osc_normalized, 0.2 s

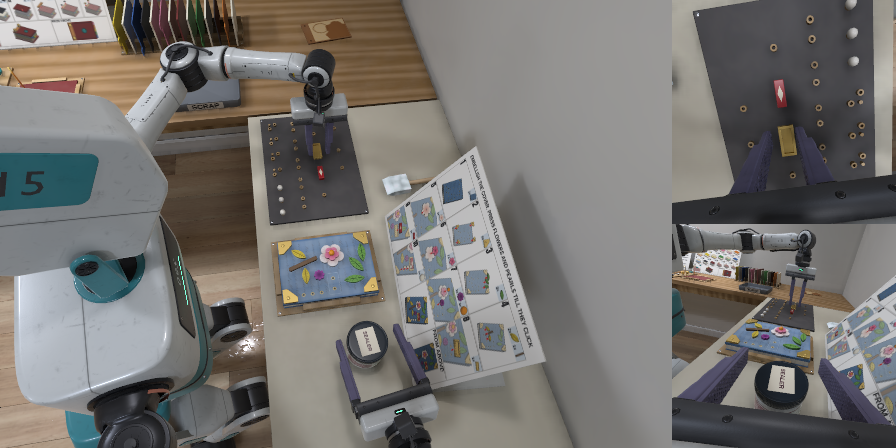R 438 -186 96, 7 95 -31, 100 -7 0, 105. L 517 336 35, 0 0 -100, -98 19 0, 35. Base. Camera 284 -343 898, 20 45 -87, 94 -35 3

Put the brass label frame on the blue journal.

[0.000, 0.000, 0.000, 0.000, 0.000, 0.000, -0.63, -0.018, 0.001, -0.045, 0.000, 0.000, 0.000, 0.46, 0.000, 0.000, 0.000]
